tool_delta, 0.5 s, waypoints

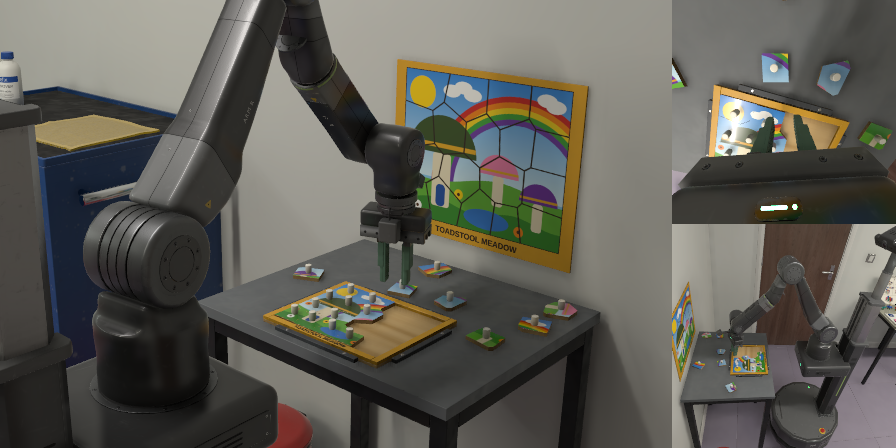R 107 592 1473, 2 100 6, 93 0 -36, 27. Base. Camera 1454, 0 32 95, 100 -1 0

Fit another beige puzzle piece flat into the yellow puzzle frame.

R676523521498509525500 B500500500
